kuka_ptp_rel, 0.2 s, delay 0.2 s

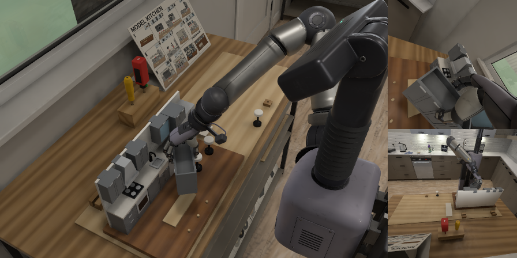R joints 153 41 27 130 -86 -25 40, 429 -76 220, -1 -1 -100, 81 58 -1, 49, tips 13 7 105, 21 69 105, 5 69 105, -8 36 47. Torso joints 826. Base. Camera 42 505 993, 37 -62 -69, -88 -48 -4

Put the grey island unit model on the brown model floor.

PTP_REL {A1 -7.70, A2 -6.38, A3 5.18, A4 -0.36, A5 -7.60, A6 -10.76, A7 21.48}
GRIP(34.4)
SET_thumb({thumb_x -1.1, thumb_y 0.0, thumb_z 0.0})
